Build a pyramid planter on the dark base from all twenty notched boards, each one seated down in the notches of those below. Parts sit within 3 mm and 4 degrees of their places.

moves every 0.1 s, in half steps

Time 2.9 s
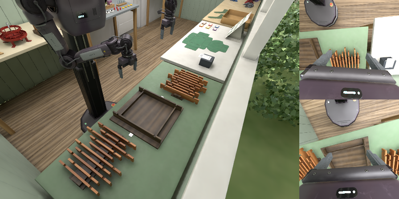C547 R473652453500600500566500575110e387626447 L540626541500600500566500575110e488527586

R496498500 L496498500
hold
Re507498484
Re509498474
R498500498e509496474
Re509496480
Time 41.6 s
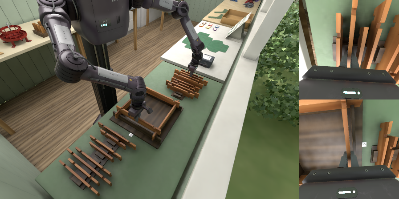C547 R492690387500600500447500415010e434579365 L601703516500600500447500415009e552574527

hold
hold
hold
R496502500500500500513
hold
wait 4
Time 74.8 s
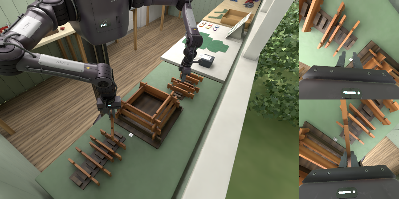C547 R460663375500600499401500484009e395564354 L570671466500600500497500400022e556560525

R546480594502526500500e574514499 L547536580500534498500
R546482594502526500500e588502502 L545538578500536500500
R546482592500526500500e600492508 L539542572500536500500
R548484592500526500500e609486518 L535542563500536500500
R546488594500528500500e613480527 L530542549500534498500
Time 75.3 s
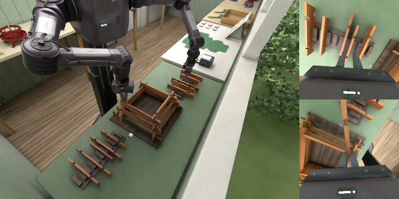C547 R474659402500600499400500508009e420564355 L582682485500600500464500407022e553561532

R546490594500532500500e612480538 L522544537500534498500
R544496590502534500500e604486548 L511540524500530500500
R542502586502536500500e592498552 L502534512500520500500
R535508575500536500500e574504547 L498524504500510498500
R526514559500536498500e560502546 L498510500
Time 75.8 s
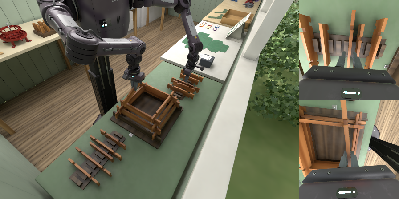C547 R486659425499600499408500540009e447561368 L585692490500600500447500416022e554565528

R518520539500530498500
R509522522500522500500
R500518508500514500500
R498508502
hold
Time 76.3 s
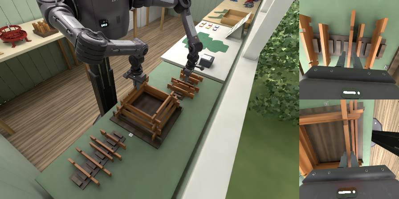C547 R488664429500600499415500553009e452564373 L585692490500600500447500415022e554565528

hold
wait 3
R496500496 L494496498
hold
hold
R496498500 L498498500
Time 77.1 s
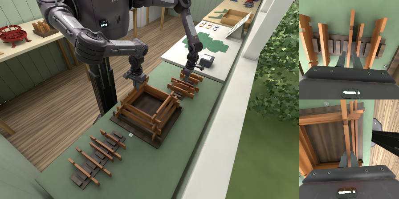C547 R488664428500600499415500553009e452564373 L585692490500600500447500415022e554565528

hold
L498500500
R496504498 L496512500
R496508498500500498500 L496526500
R496514498 L498534500
R496518498 L498536500
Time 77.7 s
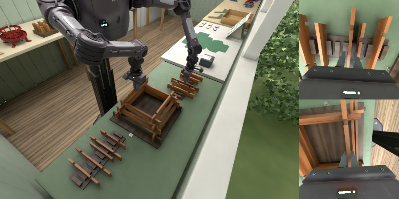C547 R488666428500600499415501553009e452565373 L585698490500600500447500415022e554568525

R498518500 L496530500
R498514502 L498520500500500500478
R496512502 L498508500
R496512500
R496512498
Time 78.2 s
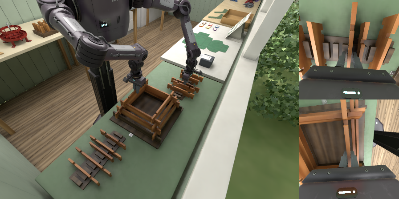C547 R488671428500600499415501553009e452568373 L585703490500600500447500415022e554572522

R498510500
R498506500
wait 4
R496500500500500500513
hold
hold
hold
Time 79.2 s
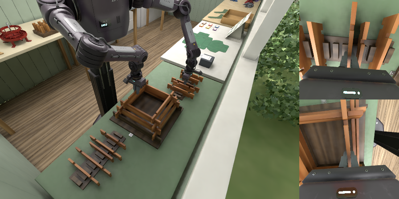C547 R488672428500600499415501553010e452569374 L585703490500600500447500415009e554572522

hold
hold
R498488500 L496490500
R498468500 L496472500
R494450496500494500500 L498446500
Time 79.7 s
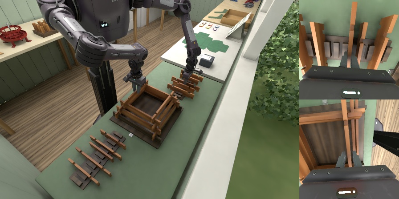C547 R488668428500600499415500553022e452568373 L585699490500600500447500415009e554570524

R492446488500484500500e496460488 L496422500
R485454477500474500500e487458483 L484412491
R476468461500466500500e473462473 L463418471
R468484445500464500500 L446432456
R461494430500464500500 L438442444
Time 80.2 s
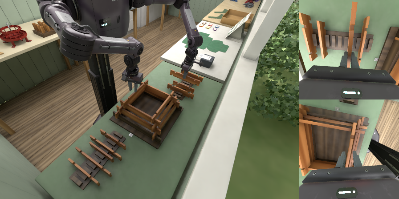C547 R483659418500600499404501527022e445557366 L577678483500600500447500415009e552560534

R457502418500464500500 L434448441
R452508410500464500500 L430452441
R450514408500466500500e423480465 L428456441
R450518408500466500500e425482471 L428460441
R450522408500468500500e419498475 L428462441
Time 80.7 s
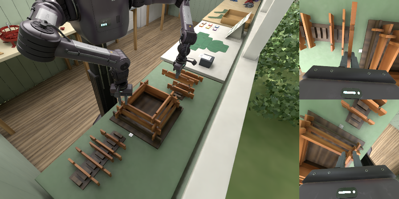C547 R470662392500600500400500494022e424552356 L558666466500600500447501415009e554558530

R452524408500470500500e411514482 L427464439
R450526408500470500500e409524486 L427468439
R450526408500470500500e416526493 L427466437
R450530408500470500500e426524499 L425470437e515490423
R450532408498470500500 L423474437
